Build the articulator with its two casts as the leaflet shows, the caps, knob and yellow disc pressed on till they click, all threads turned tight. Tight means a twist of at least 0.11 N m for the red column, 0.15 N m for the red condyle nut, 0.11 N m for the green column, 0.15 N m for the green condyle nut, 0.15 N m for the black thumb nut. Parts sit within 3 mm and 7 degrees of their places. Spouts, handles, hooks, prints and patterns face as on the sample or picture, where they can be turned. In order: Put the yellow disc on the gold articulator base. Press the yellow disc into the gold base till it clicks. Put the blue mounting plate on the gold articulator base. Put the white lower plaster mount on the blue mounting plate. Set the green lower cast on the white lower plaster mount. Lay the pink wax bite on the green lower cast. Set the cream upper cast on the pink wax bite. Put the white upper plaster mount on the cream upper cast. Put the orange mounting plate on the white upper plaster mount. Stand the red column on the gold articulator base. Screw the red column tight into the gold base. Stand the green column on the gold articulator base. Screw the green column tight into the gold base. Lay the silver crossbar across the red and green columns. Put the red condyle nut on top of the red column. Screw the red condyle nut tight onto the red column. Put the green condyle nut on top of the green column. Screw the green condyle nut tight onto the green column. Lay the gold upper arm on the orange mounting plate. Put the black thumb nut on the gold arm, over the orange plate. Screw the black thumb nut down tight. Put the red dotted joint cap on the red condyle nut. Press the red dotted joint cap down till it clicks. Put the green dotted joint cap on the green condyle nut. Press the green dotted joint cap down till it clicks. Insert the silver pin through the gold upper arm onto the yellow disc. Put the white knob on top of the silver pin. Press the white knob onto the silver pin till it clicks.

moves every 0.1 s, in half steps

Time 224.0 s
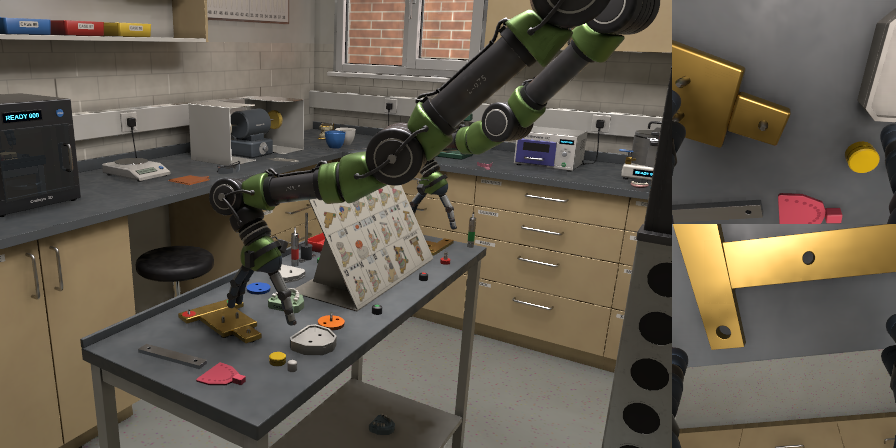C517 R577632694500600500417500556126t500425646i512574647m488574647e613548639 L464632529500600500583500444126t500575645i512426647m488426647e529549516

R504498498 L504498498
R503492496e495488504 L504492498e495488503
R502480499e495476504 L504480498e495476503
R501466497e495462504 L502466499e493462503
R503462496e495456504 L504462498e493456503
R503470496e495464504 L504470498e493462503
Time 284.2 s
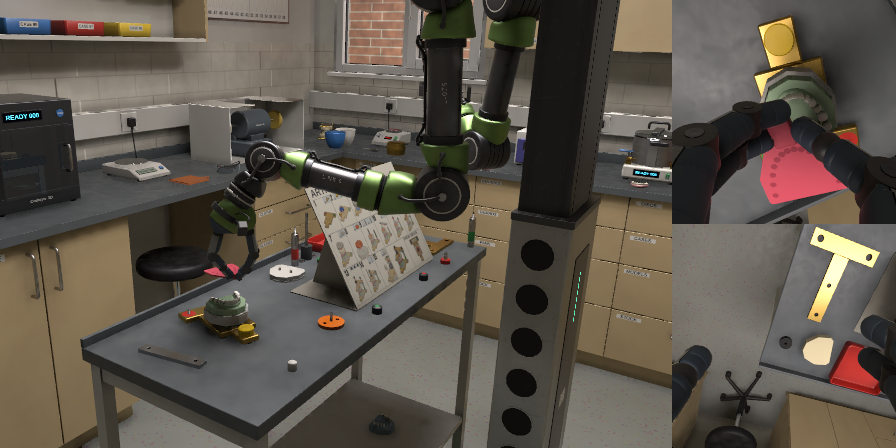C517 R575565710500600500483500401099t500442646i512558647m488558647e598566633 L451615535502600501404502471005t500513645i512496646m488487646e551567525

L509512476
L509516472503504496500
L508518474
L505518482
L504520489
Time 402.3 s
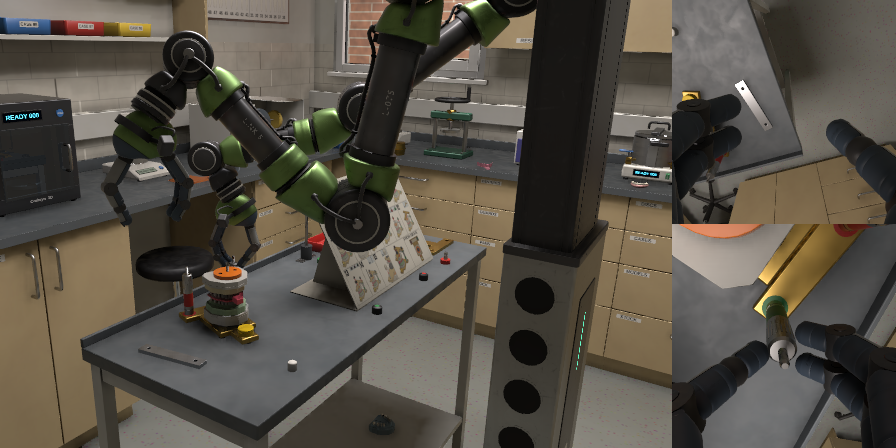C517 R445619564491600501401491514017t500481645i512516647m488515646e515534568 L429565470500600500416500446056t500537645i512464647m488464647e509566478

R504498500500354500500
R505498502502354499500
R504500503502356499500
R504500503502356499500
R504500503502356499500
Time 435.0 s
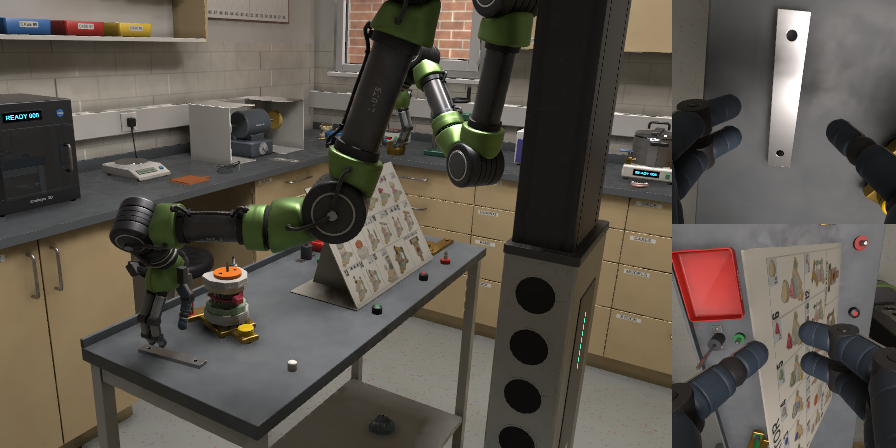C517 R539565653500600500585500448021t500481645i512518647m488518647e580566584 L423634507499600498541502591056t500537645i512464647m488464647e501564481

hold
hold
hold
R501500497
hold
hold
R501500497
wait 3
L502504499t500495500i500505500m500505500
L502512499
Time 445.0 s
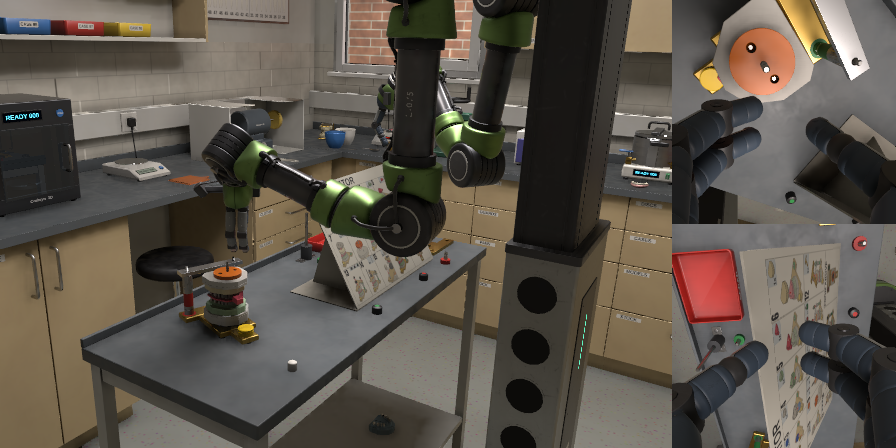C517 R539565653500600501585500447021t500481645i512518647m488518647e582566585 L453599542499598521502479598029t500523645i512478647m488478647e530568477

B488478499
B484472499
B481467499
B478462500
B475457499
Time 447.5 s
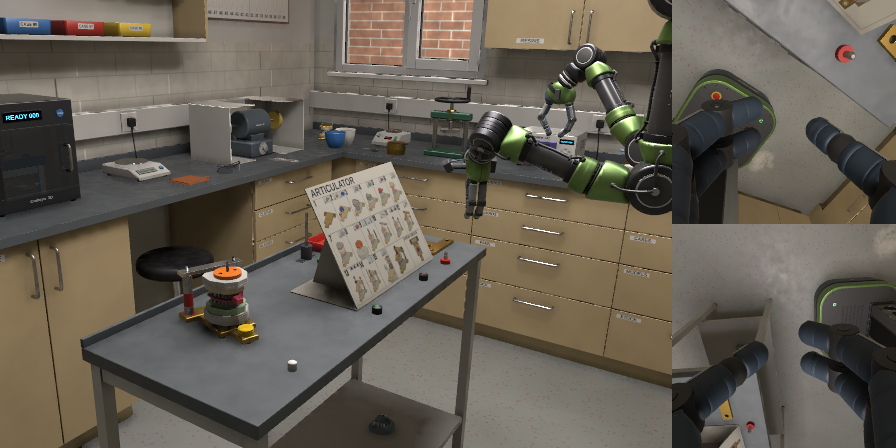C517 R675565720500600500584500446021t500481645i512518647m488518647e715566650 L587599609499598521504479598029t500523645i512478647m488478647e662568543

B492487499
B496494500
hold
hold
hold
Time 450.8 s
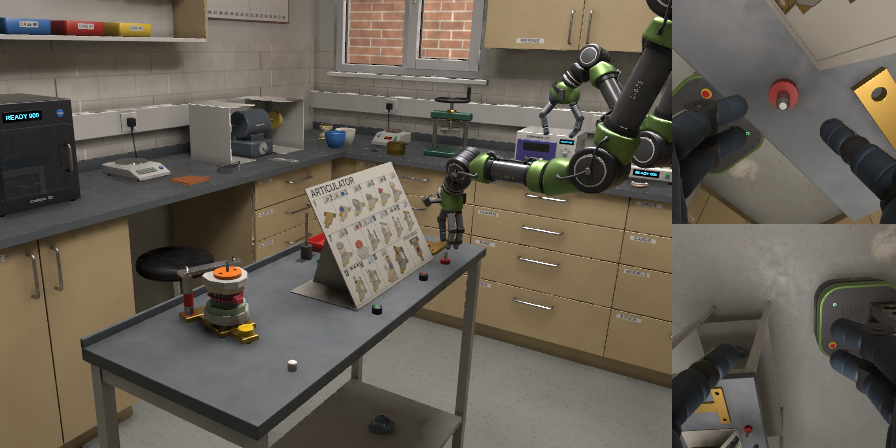C517 R678565721500600500584500446061t500460646i512539647m488538647e719566651 L580632644500600498481502598047t500532645i512469647m488468647e643563566

L496548497t500495500i500506500m500506500
L496556497500498500500t500495500i500506500m500506500
L499554498t500495500i500506500m500506500
L501542497t500495500i500506500m500506500
L501528497t500495500i500506500m500506500
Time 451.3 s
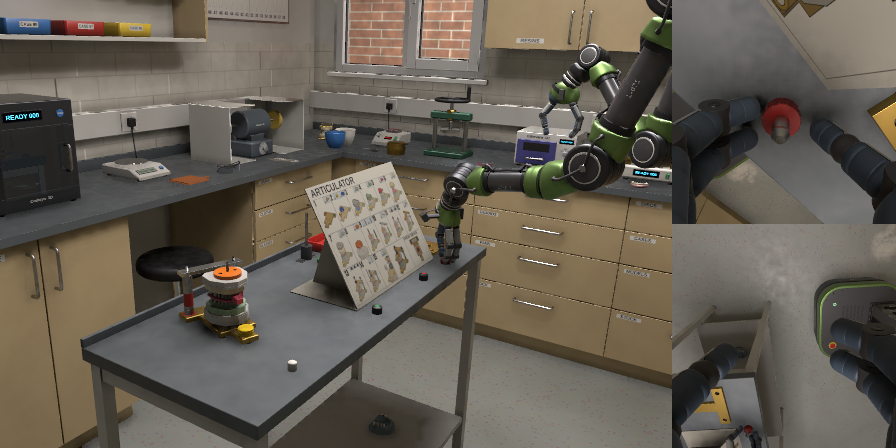C517 R678565721500600500584500446061t500460646i512539647m488538647e719566651 L580643644500600498480502598032t500525645i512477647m488476647e641562568

L501514497t500495500i500506500m500506500
Lt500495500i500506500m500506500
Lt500495500i500506500m500506500
Lt500495500i500506500m500506500
Lt500500499i500501500m500506500
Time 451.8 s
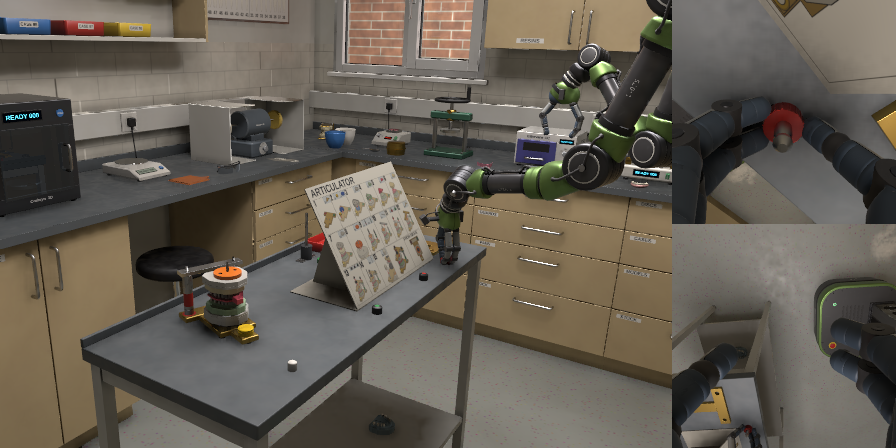C517 R678565721500600500584500446061t500460646i512539647m488538647e719566651 L580644644500600498480502598020t500520646i512483648m488483647e640562568

Lt500497499i500503499m500502499
Lt500493498i500505498m500504498
Lt500492498
Lt500492498i500506498m500505498
hold
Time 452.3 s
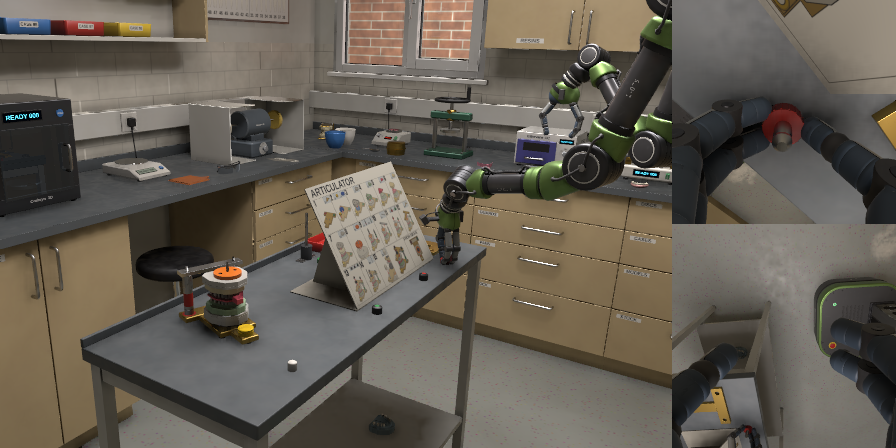C517 R678565721500600500584500446061t500460646i512539647m488538647e719566651 L580644644500600498480502598018t500519645i512483647m488484647e640562568

L502496499
L502494499
L501486497502502499500
L502476495
L504458489502508499500
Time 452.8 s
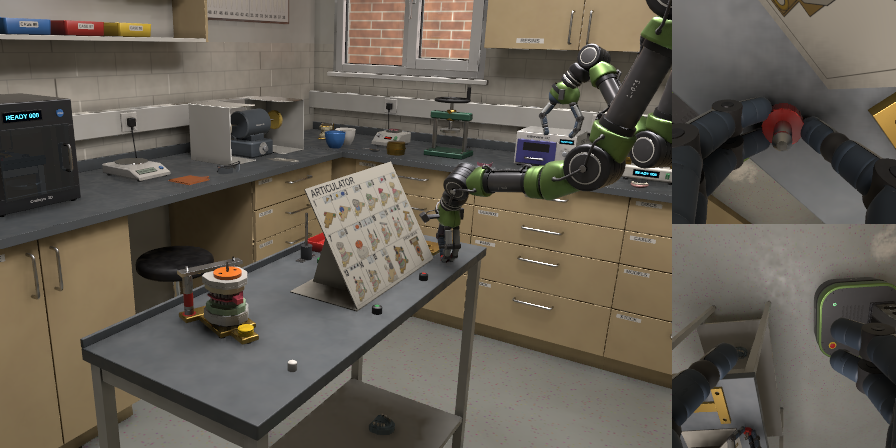C517 R678565721500600500584500446061t500460646i512539647m488538647e719566651 L580641644501600499481501598018t500519645i512483647m488484647e641563568

L508438480503516501500
L514420469505524502500
L520406459507532501500
L523398451507538501500
L524396448510542502500
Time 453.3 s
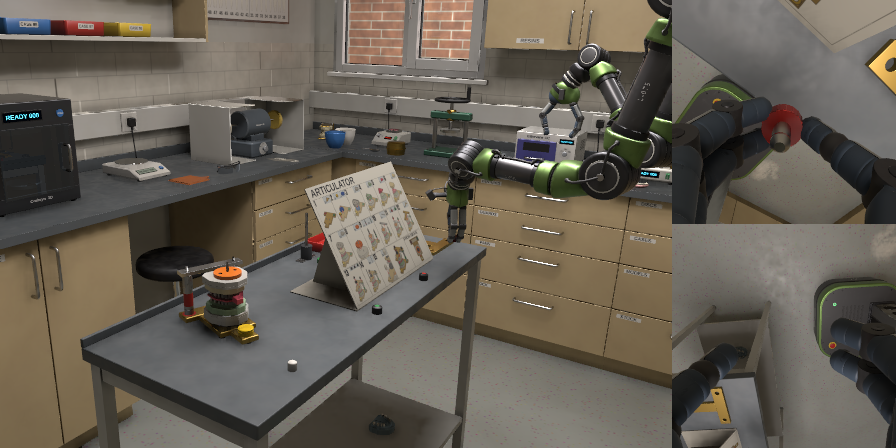C517 R678565721500600500584500446061t500460646i512539647m488538647e719566651 L583623637499600503501497600017t500518645i512484647m488484647e647565560

L522400449512544501500
L519408453511540499500
L516426459508534498500
L512446470506524499500
L508468480504516498500
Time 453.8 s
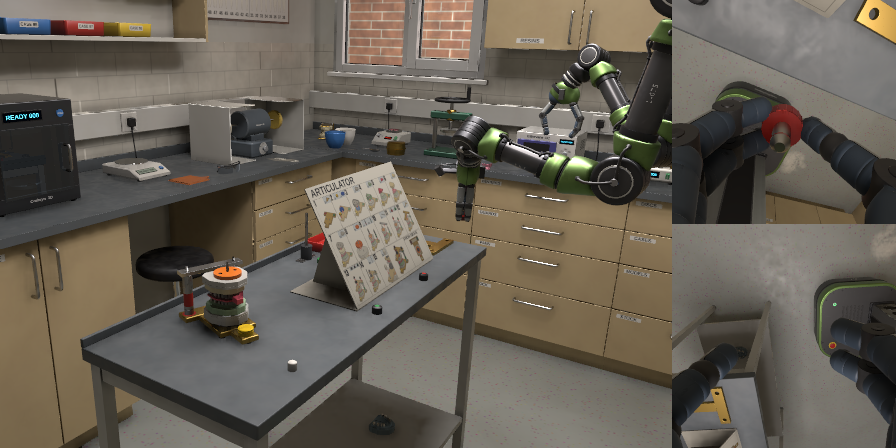C517 R678565721500600500584500446061t500460646i512539647m488538647e719566651 L587607629500599510526490596017t500518645i512484647m488484647e650566555

hold
L503492496
hold
hold
hold
hold
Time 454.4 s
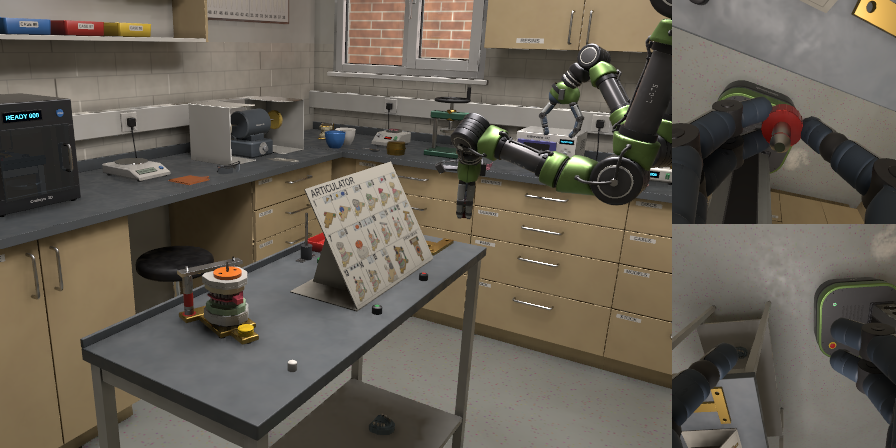C517 R678565721500600500584500446061t500460646i512539647m488538647e719566651 L587606628501599510528490595017t500518645i512484647m488484647e650566555

B501503500
B503509500
B505516500
B507522500
B509527501
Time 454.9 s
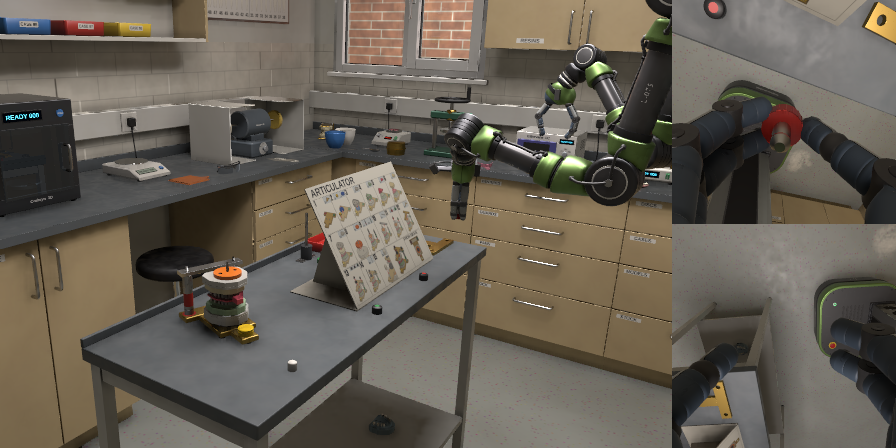C517 R672565716500600500584500446061t500460646i512539647m488538647e713566647 L581606624501599510528490595017t500518645i512484647m488484647e644566551

B512533501
B513538501
B515543500
B516548501
B518553501
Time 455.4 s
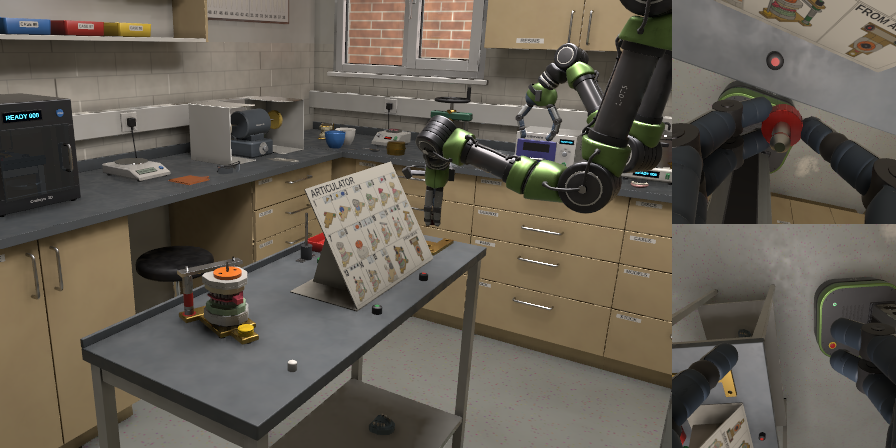C517 R652566702500600500584500446061t500460646i512539647m488538647e695566634 L561606609501599510528490595017t500518645i512484647m488484647e626566537

B519556501
Li500507497 B520559501
R500498496 B521562501
B522565501
B523567501
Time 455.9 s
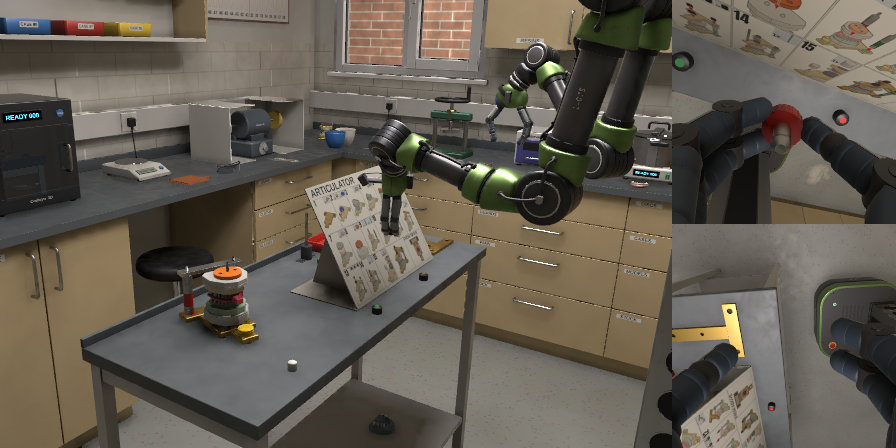C517 R622565680500600500585500447062t500460646i512539647m488538647e667566613 L532606587501599510528490596017t500518645i512484646m488485647e599566516

B523568501
B523569501
B523569501
B523568501
B523567501
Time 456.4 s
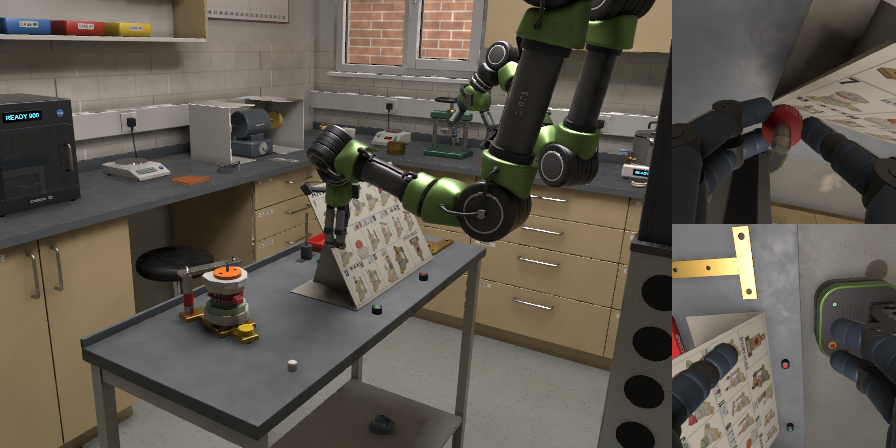C517 R590565655500600501585500447062t500460646i512539647m488538647e635566589 L500606562501599510527490596017t500518645i512484646m488485647e567566492

B523566502
B522564501
B521561501
B519558501
L504498498 B518554501
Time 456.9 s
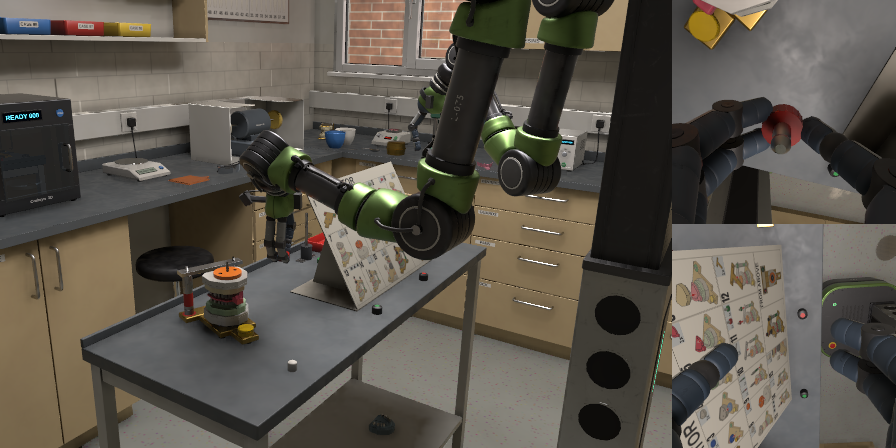C517 R561565633500600501585500447062t500460646i512539647m488538647e606566567 L472606540502599510527490596017t500518645i512484646m488485647e538566469

B517550501
B516546501
B514541501
B512535500
B510529500
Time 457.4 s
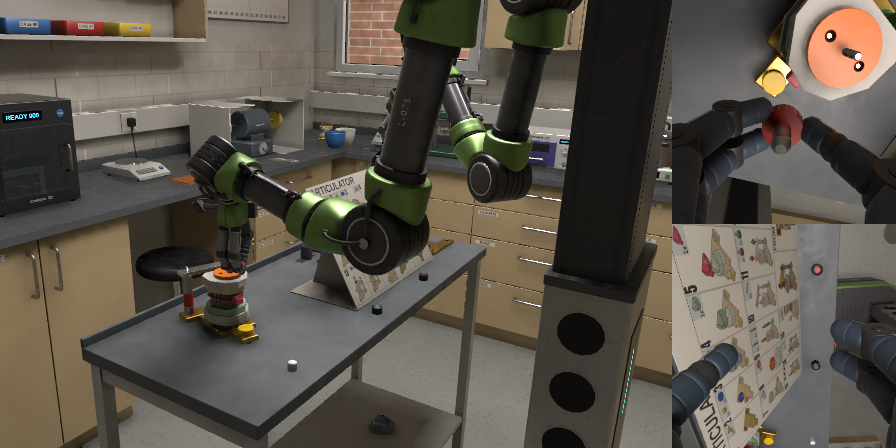C517 R542565619500600501585500448062t500460646i512539647m488538647e586566551 L452606525502599511527489596017t500518645i512484646m488485647e518566454

B508524500
B506518501
B504512500
B502506500
hold
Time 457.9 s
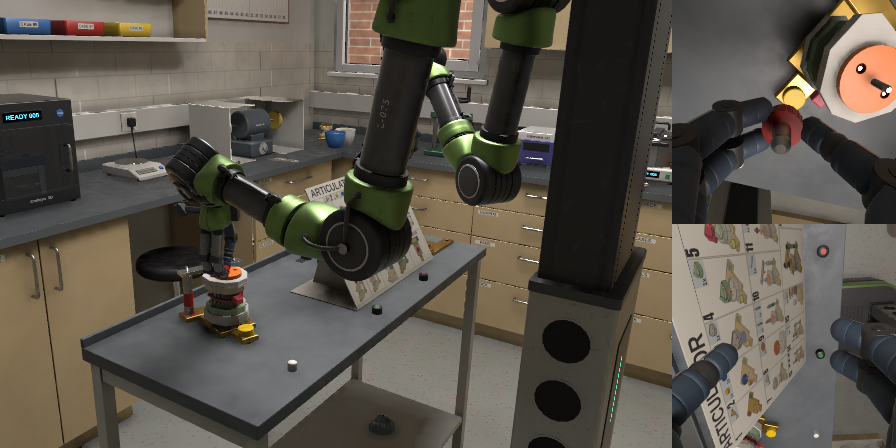C517 R536565614500600501585500448062t500460646i512539647m488538647e578566546 L446606520502599511527489596017t500518645i512484646m488485647e511566448

hold
hold
hold
hold
hold
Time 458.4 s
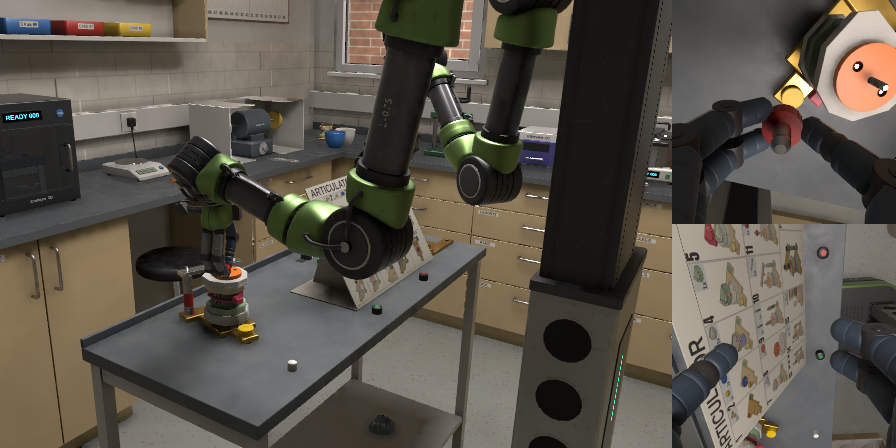C517 R536565615500600500585500448062t500460646i512539647m488538647e578566546 L447606520501599510527490596017t500518645i512484646m488485647e511566448

L491498509498492501500
L480494523496482500500
L457490551494466501500
L437488573491452500500
L423490591489442501500
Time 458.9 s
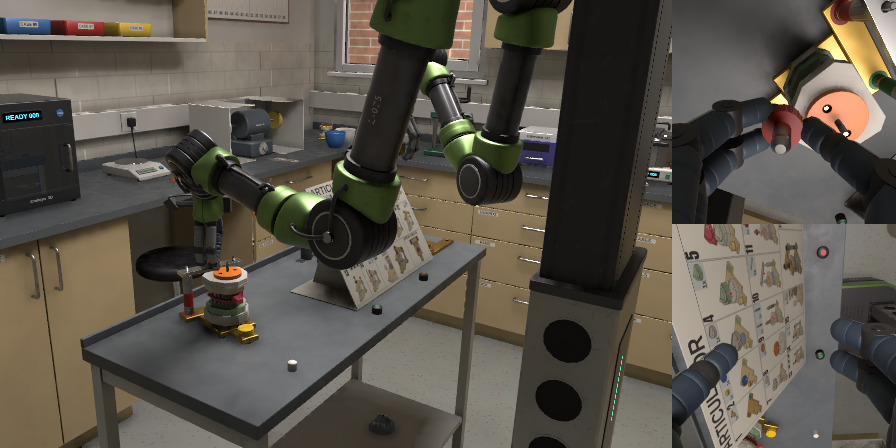C517 R536565614500600501585500448062t500460646i512539647m488538647e578566546 L441605527500600507510493599017t500518645i512484646m488485647e506565453

L417490596488436499500
L419494591490438498500
L430498581493444499500
L448502559494458501500
L466504540496472502500
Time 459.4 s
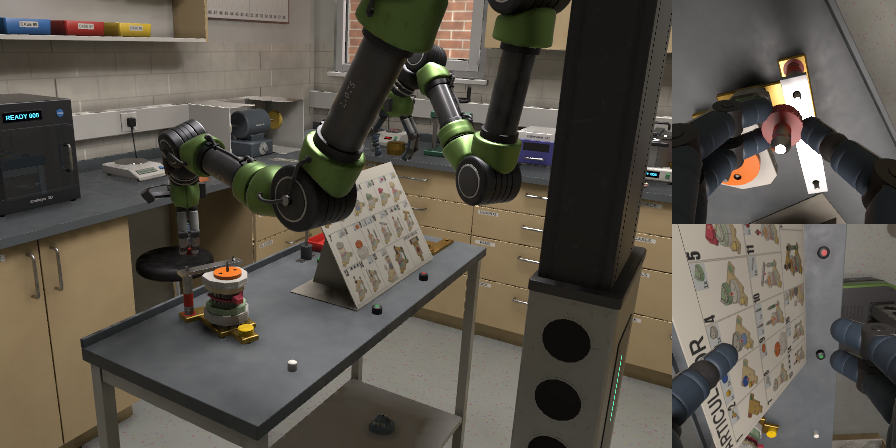C517 R536565615500600500585500448062t500460646i512539647m488538647e578566546 L424605546501600499469501595017t500518645i512484646m488485647e492557470

L482504519
hold
hold
hold
hold
L501504497499500503500i500506499
